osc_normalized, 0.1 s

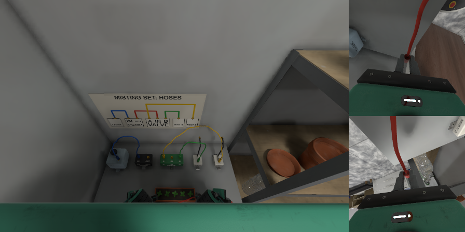R 228 -271 919, 9 -63 -77, 98 -10 19, 15. L 209 236 911, 0 51 -86, -99 -14 -8, 15. Base. Head 0 49. Camera 129 -2 1705, 66 0 -76, 0 -100 0

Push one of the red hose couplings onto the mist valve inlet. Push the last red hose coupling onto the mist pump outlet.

[0.085, 0.126, 0.097, 0.083, -0.145, -0.065, 1.00, 0.134, -0.018, 0.098, -0.113, -0.082, 0.062, 0.99, 0.000, 0.000, 0.000, 0.000, 0.000]
